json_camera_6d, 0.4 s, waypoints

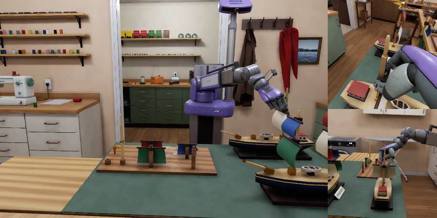R 521 7 967, 53 84 10, -7 17 -98, 0, tips 16 36 121, 16 65 122, 7 33 70, -8 29 64, -18 31 56. Base. Camera 406, 0 -98 -20
{"arm": {"position": [0.521, 0.007, 0.967], "rotation": [0.846, -0.513, -0.146, -0.069, 0.166, -0.984], "gripper": 0.000, "thumb": [0.016, 0.036, 0.121], "index": [0.016, 0.065, 0.122], "middle": [0.007, 0.033, 0.070], "ring": [-0.008, 0.029, 0.064], "little": [-0.018, 0.031, 0.056]}, "base": [0.000, 0.000, 0.000]}

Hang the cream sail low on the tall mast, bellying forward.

{"arm": {"position": [0.521, 0.007, 0.967], "rotation": [0.846, -0.513, -0.146, -0.069, 0.166, -0.984], "gripper": 0.003, "thumb": [0.016, 0.032, 0.121], "index": [0.016, 0.068, 0.122], "middle": [0.007, 0.033, 0.072], "ring": [-0.008, 0.029, 0.065], "little": [-0.017, 0.031, 0.057]}, "base": [0.000, 0.000, 0.000]}
